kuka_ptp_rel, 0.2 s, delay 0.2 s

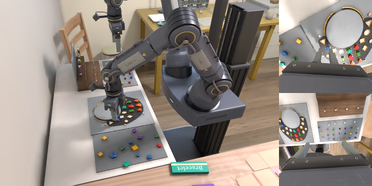R joints -12 12 6 98 -21 77 24, 408 -178 1035, 0 0 -100, 0 -100 0, 110. L joints -7 39 5 98 -30 51 3, 479 142 850, 0 0 -100, -48 -88 0, 23. Torso joints 463. Camera 555 830 1497, -21 -77 -61, -97 26 0

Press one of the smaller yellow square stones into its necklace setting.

L: PTP_REL {A1 0.54, A2 1.03, A3 -3.47, A4 -3.72, A5 3.16, A6 0.83, A7 8.98}
